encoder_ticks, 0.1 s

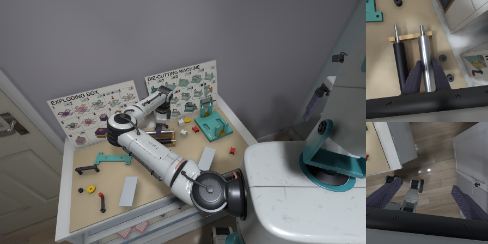R joints 122 51 -94 111 -63 102 -119, 380 -221 256, 0 0 -100, 2 -100 0, 128. L joints 104 58 -120 83 87 -81 -59, 496 469 35, -2 25 -97, 99 10 0, 26. Torso joints 349. Base. Camera -136 272 784, 68 6 -73, 3 -100 -6
3439,2631,976,3313,1330,3209,693,128,3233,2704,685,2995,3035,1130,1376,26,349,0,0,2048

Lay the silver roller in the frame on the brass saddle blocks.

3439,2633,977,3314,1330,3209,693,128,3278,2708,694,3016,3045,1089,1352,0,349,0,0,2048
